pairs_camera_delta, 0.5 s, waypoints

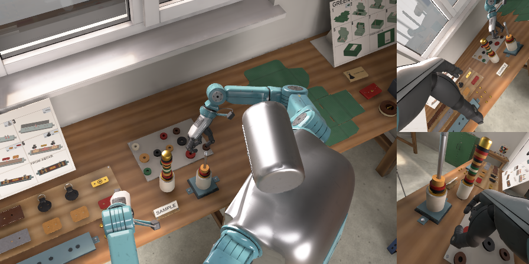R 13 66 1775, 16 79 60, -86 41 -32, 21, tips 17 22 106, 16 72 108, 7 43 69. L -201 236 1306, -5 59 81, 22 79 -57, 96, tips 15 12 123, 21 -106 124, 4 -106 125. Base. Camera 1558, 4 -59 -81

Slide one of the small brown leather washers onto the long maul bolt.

R: position x=+16 y=-10 z=+92 rotation rx=-1.3 ry=+1.0 rz=+3.0 grip=+1 thumb thumb_x=+0 thumb_y=+0 thumb_z=+0 index index_x=+0 index_y=+0 index_z=+0 middle middle_x=+0 middle_y=+1 middle_z=+5 | L: position x=+0 y=+0 z=+0 | base forward=+0 left=+0 turn_left=+0.0
